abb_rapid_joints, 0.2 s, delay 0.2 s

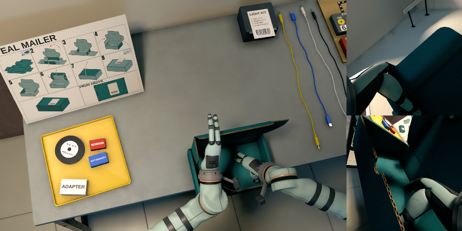R joints 31 31 -45 102 43 -74 50, 466 -84 813, 2 1 -100, 89 46 3, 81, tips 13 -6 103, 18 89 104, 3 90 105. L joints 44 30 -59 103 -44 -70 117, 557 28 1051, 94 -18 -27, -27 5 -96, 81, tips 11 12 102, 18 -90 104, 3 -89 105. Torso joints 285. Base. Camera 219 216 2143, 34 -8 -94, -23 -97 0
T_ROB_R: MoveAbsJ [31.4,31.1,-44.5,102.1,43.4,-73.8,50.5], vmax, fine, tool0;
T_ROB_R: g_MoveTo 80.6;
T_ROB_R: Set_thumb [13.4,-6.3,102.5];
T_ROB_R: Set_index [17.8,88.8,104.0];
T_ROB_R: Set_middle [3.1,90.2,105.5];
T_ROB_L: MoveAbsJ [43.6,29.5,-58.8,102.9,-44.4,-69.7,116.5], vmax, fine, tool0;
T_ROB_L: g_MoveTo 80.6;
T_ROB_L: Set_thumb [10.6,12.4,102.4];
T_ROB_L: Set_index [17.9,-90.3,103.7];
T_ROB_L: Set_middle [3.0,-89.2,105.4];
Set_torso [285.2];
Set_base [0.0,0.0,0.0];

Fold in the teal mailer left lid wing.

T_ROB_R: MoveAbsJ [31.7,30.7,-44.9,100.3,44.2,-73.5,49.9], vmax, fine, tool0;
T_ROB_R: Set_thumb [16.4,-6.1,102.5];
T_ROB_R: Set_index [17.8,89.0,104.0];
T_ROB_R: Set_middle [4.2,87.6,107.0];
T_ROB_L: MoveAbsJ [43.0,29.2,-59.2,102.1,-46.8,-69.8,118.3], vmax, fine, tool0;
T_ROB_L: g_MoveTo 72.8;
T_ROB_L: Set_thumb [15.5,7.6,104.3];
T_ROB_L: Set_index [17.9,-86.9,104.8];
T_ROB_L: Set_middle [3.1,-89.0,105.5];
